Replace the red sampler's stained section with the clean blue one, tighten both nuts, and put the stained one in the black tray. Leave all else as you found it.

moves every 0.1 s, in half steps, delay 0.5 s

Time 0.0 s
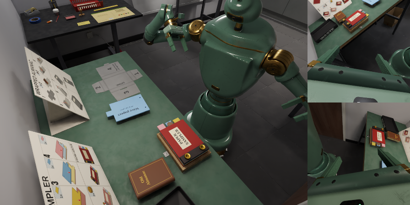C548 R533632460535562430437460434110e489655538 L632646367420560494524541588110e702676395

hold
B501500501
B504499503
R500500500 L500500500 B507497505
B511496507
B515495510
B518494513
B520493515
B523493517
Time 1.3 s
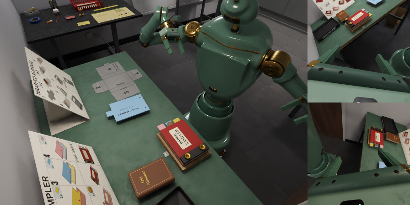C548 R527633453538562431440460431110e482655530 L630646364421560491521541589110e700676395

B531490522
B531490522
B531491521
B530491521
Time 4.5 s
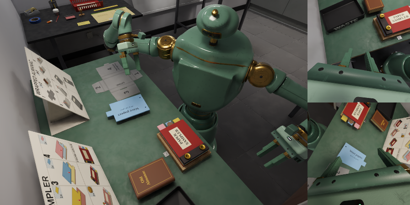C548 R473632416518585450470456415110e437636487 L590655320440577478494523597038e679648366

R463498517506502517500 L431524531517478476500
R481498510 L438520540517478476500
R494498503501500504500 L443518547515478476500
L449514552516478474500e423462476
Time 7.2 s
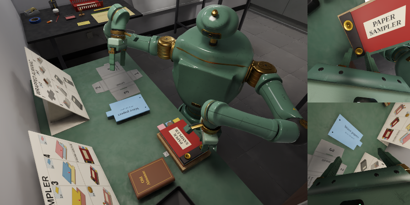C548 R455632423491591459479458412110e438630494 L548674346500600500512500599038e618634336

L502498500500584500500
L502498500500582502500
L500498500500580502500
L500498500500570500500e502492500
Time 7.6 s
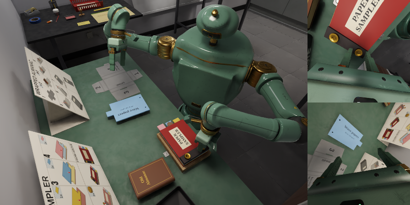C548 R455632423491591459479458412110e438630494 L548676347500600501567500574038e619633336

L500498500500554500500
L500500502500530500500
hold
hold
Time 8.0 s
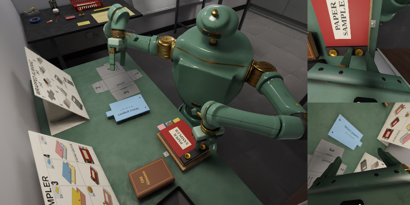C548 R455632423491591459479458412110e438630494 L548676347500600500596500529038e619628336

hold
hold
hold
hold
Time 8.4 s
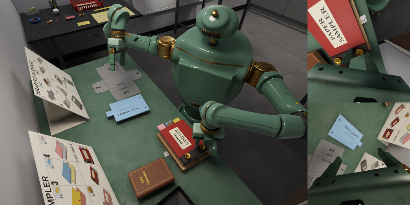C548 R455632423491591459479458412110e438631494 L548676347500600500599500488038e619626337

L502500500
L504504499
L504508499
L504510499
L502508500
L502508500
L502510502
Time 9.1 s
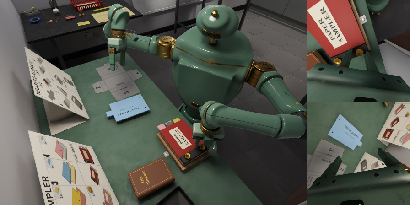C548 R455632423491591459479458412110e438631494 L548676347500600500599500489038e619627337

L502510502
L500510500
L500498500
hold
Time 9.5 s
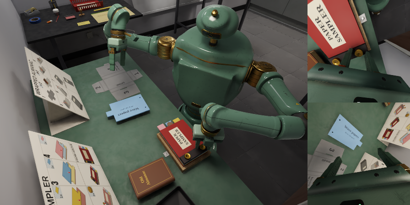C548 R455632423491591459479458412110e438631494 L548678346500600500599500489038e620628336

L500500500
hold
hold
hold
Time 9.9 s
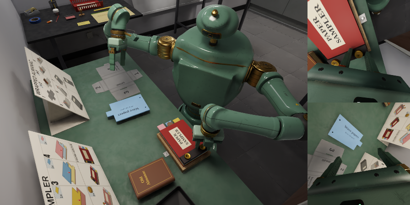C548 R455632423490591459479458412110e438630494 L548679346500600500599500489038e620629336

L500496500500500500493
L500494500
hold
hold
hold
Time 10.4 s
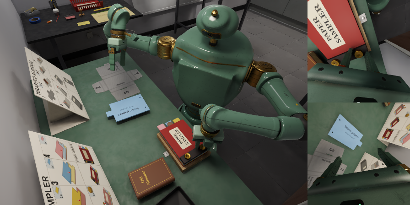C548 R455632423491591459479458412110e438631494 L548679346500600500599500489038e620628336

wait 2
L502498502500454500469
L502498502500408498500
L500498500500390500500
L500498500500388500500
L500498500500388500500e496528499
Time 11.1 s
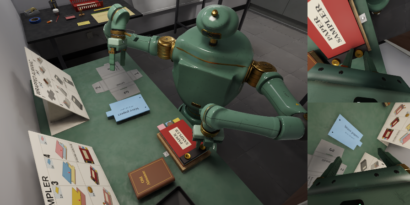C548 R455632423491591459479458412110e438631494 L548679346500600500599500489031e620628336

L500500502500386500500
L500500502500388498500
L500500502500388498500
L500500502500388500500e494530501
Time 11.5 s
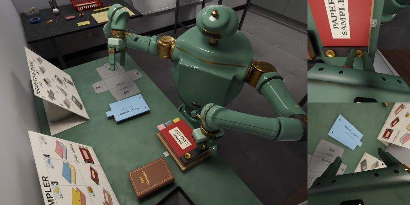C548 R455632423491591459479458412110e438631494 L548679346500600500591500541024e620631336

L502500502500388500500
L502500502500386500500
L500500502500388500500
L500500502500388498500e496504499
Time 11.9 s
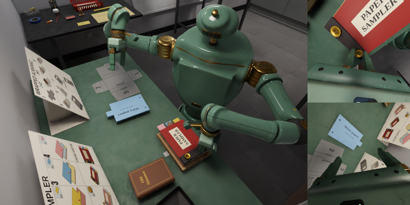C548 R455632423491591459479458412110e438630494 L548679346500600500532500595024e619636336

L500498502500388498500e498492498
L500498502498386498500e502496498
L502498502498386498500e498498500
L502498502500388498500e498496500
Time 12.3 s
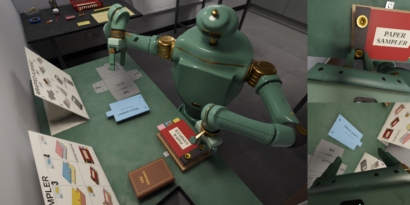C548 R455632423491591459479458412110e438630494 L548679346499600500451500587024e618642336

L500498502500388498500e498496500
L500498500500388498500e498498500
L500498500500386498500e498498500
L500498500500386498500e498496500
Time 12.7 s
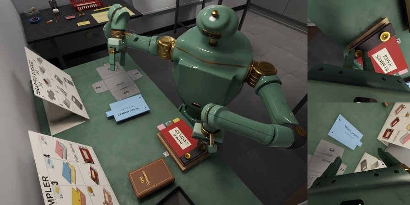C548 R455632423491591459479458412110e438631494 L548679346499600500403500523024e618642336

L500498502500386498500e498496500
L502498502500388500500
L502498502500394500500
L500498502500434500500
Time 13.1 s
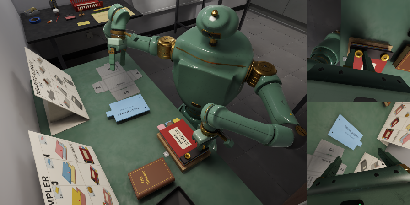C548 R455632423491591459479458412110e438631494 L548679346500600500417500444024e618642336

L500498502500474500500
hold
hold
L500498500500550500510
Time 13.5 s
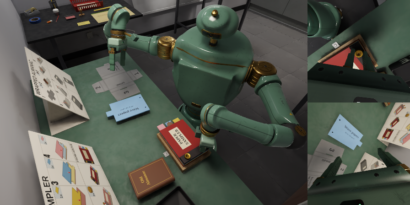C548 R455632423491591459479458412110e438631494 L548678346500600500486500401024e618643336

L500498500500600500507
L500498500500622500500
L502500500500622500500
L502498500500622500500
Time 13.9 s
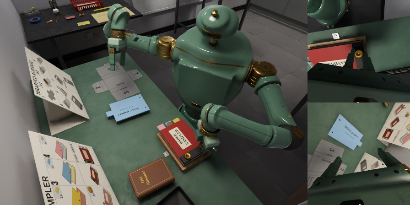C548 R455632423491591459479458412110e438631494 L548678346500600500516500401024e617645337

L502498500500620500500
L500498500502620502500
L500498500502622502500
L500498500500622500500
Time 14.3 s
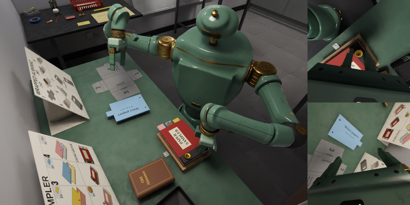C548 R455632423491591459479458412110e438631494 L548678346500600500459500409031e618640336

L500498502500622500500
L500498502500620502500
L502498500500620502500
L502498500500622500500
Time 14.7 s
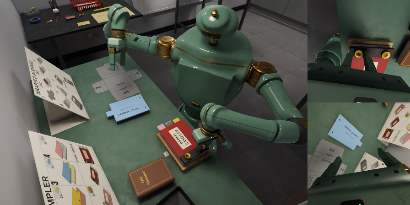C548 R455632423491591459479458412110e438631494 L548679346500600499407500464031e619634336

L500498500500622500500
L500500500500622500500
L500500500500620502500
L500498502502622502500
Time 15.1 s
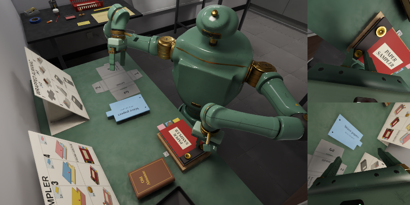C548 R455632423491591459479458412110e438631494 L548678346500600500420500560031e620628336

L502498502500622500500
L502498500500622500500
L500498500500620500500
L500498500500622500500
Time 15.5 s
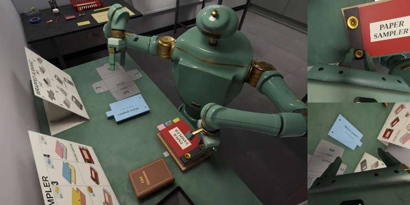C548 R455632423491591459479458412110e438631494 L548678346500600500485500599031e620623337

L500498500500622500500
L500498500500622500500
L502500500500604500482
L502498500500522500500
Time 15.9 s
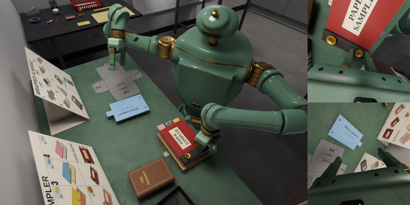C548 R455632423491591459479458412110e438631494 L548679346500600500576500565031e620619338

L502500502500432500500
L500500502500386500500
L500500502500378500500
L500500502500378500500
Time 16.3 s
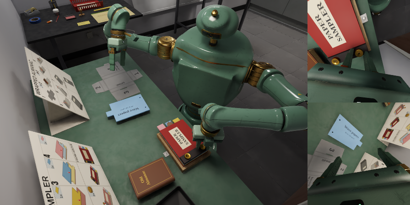C548 R455632423491591459479458412110e438631494 L548678346500600500598500482031e620616339

L500500502500378500500
L500500502500378500500
L498500502500378500500
L498500502500378500500
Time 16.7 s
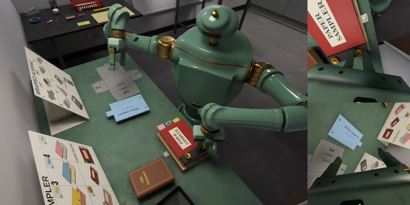C548 R455632423491591459479458412110e438631494 L548678346500600500600500506024e620616338

L498500500500376500500
L498500500500378500500
L498500500500378500500
L498500500500378500500
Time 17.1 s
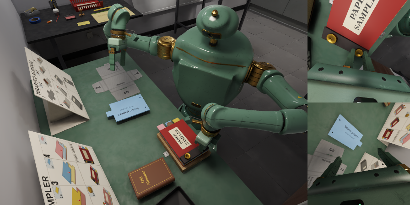C548 R455632423491591459479458412110e438631494 L549678346500600500566500575024e620620338

L500500500500378500500e501532496
L500500500500376500500
L500500500498376500500
L500500500498378500500
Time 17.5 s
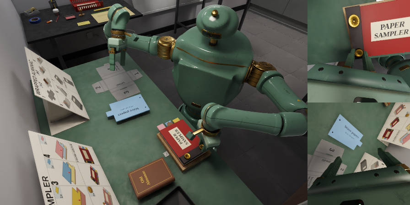C548 R455632423491591459479458412110e438631494 L549678346500600500472500596024e620624337

L500500500500380500500
L502500500500378498500
L502500500500378498500
L502500500500378498500
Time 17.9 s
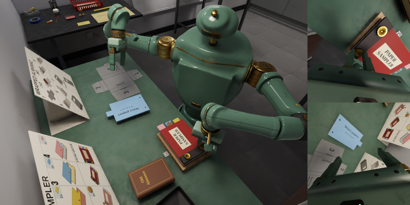C548 R455632423491591459479458412110e438631494 L548678346500600500408500538024e620629336

L502500502500380498500
L502500502500378498500
L502500502500386500500
L502500502500428500500
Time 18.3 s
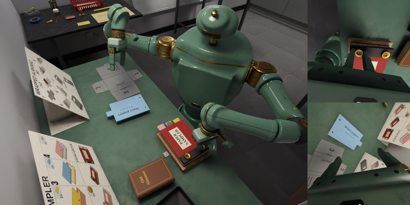C548 R455632423491591459479458412110e438631494 L548678346500600500413500451024e619635336

L502500502500474500500
hold
hold
L502500502502550500510
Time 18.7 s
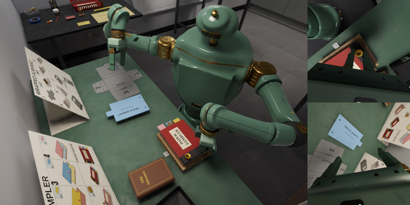C548 R455632423491591459479458412110e438631494 L548678346501600499483500401024e618640336

L502500502502600500507
L500500502500622500500
L500498500500622502500
L500498500500622502500
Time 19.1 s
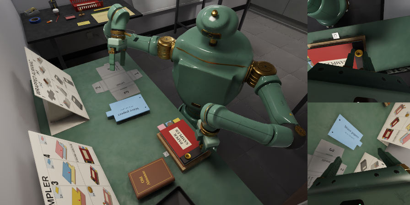C548 R455632423491591459479458412110e438631494 L548678346500600500516500401024e617642336

L502498500500622500500e506478501
L500498500500622500500
L500498500500622500500
L500500500500622500500
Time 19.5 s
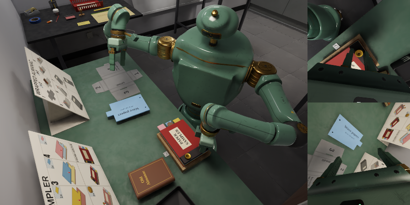C548 R455632423491591459479458412110e438631494 L548678346501600500460500408031e618638336

L500498502502620502500
L500498502502622502500
L502498500500622500500
L502500500500622500500
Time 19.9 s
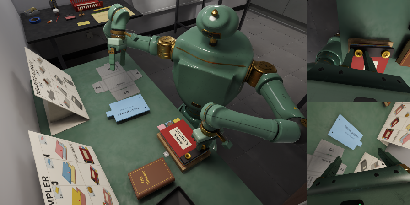C548 R455632423491591459479458412110e438630494 L548678346500600499403500474031e619633336

L500498500500620502500
L500498500500620502500
L502498500500622500500
L500498502500622500500
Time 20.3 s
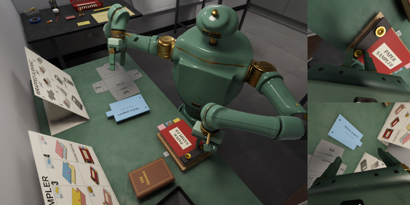C548 R455632423491591459479458412110e438630494 L548678346500600500420500560031e620627337

L500498502500620500500
L502500500500620500500
L502500500500622500500
L500498500500622500500
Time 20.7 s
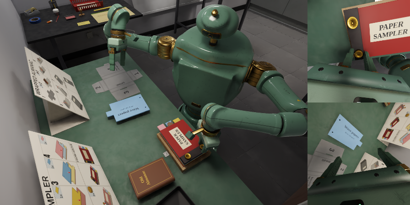C548 R455632423491591459479458412110e438630494 L548678346500600500496500600031e620623337

L500498500500622500500
L500498500500622500500
L502500500500606500482
L502500500500522500500
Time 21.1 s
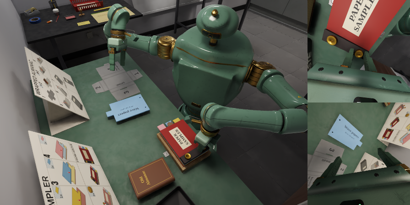C548 R455632423491591459479458412110e438630494 L548678346500600500575500566031e620619338

L500500502502432500500
L500498502502386500500
L500498502500378500500
L500498502500378500500
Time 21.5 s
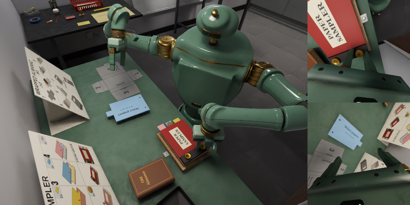C548 R455632423491591459479458412110e438630494 L548678346500600500598500482031e620615339

L500498502500378500500
L500498502500378500500
L500498502500378500500
L500498502500378500500
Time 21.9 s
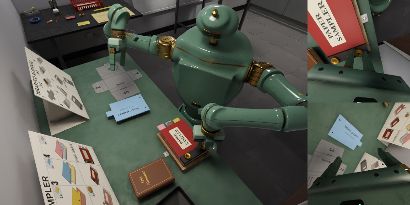C548 R455632423491591459479458412110e438630494 L549678346500600501600500506023e620616339

L500500502500378500500
L500500500500378500500
L500500500500378500500e499528496
L500500500500378500500
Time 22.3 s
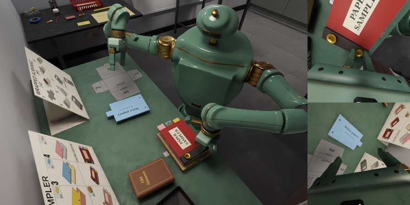C548 R455632423491591459479458412110e438630494 L548678346500600500557500582023e620619338

L500500500500378500500
L500500500500378500500
L500500500500378500500
L500500500500378500500
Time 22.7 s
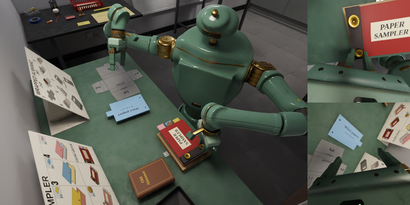C548 R455632423491591459479458412110e438630494 L548678346500600500483500598023e620623337

L502500500500378500500
L502500500500380500500
L502500500500378498500
L502500502500378498500
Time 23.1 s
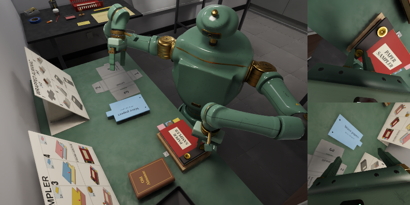C548 R455632423491591459479458412110e438630494 L548678346500600499407500538023e620629336

L502500502500378500500
L502500502500380500500
L502500502500388500500
L502500502502428500500
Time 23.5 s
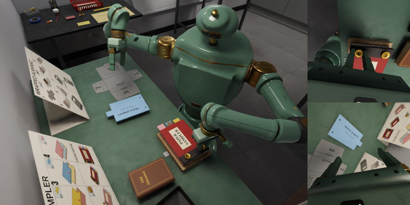C548 R455632423491591459479458412110e438630494 L548678346500600499413499451023e619634336

L500500502502472500500
hold
hold
L500500502500550500510
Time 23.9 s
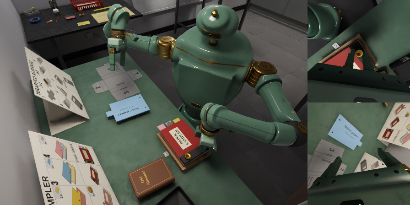C548 R455632423491591459479458412110e438630494 L548678346500600499473499404023e618639336

L502500502500600500508
L502498502502620500500e506478499
L500498500502622500500
L500498500500622500500
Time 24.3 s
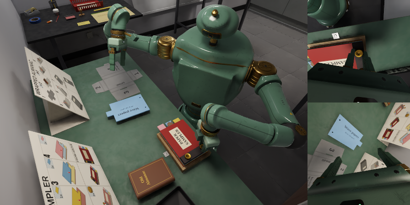C548 R455632423491591459479458412110e438630494 L548678346500600500516500401023e618642336

L500498500500620500500
L500498500500620502500
L500500500502622502500
L502500500500622500500
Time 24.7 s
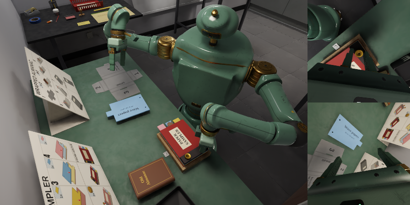C548 R455632423491591459479458412110e438630494 L548678346500600500460500409031e618638336

L502498500500620500500
L500498502500620502500
L500498500500622502500
L500498500500622500500
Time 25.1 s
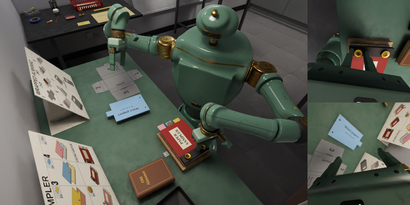C548 R455632423491591459479458412110e438630494 L548678346500600499403500474031e619632336

L500498500500622500500
L500498502500622500500
L502498500500622500500
L502500500502622500500
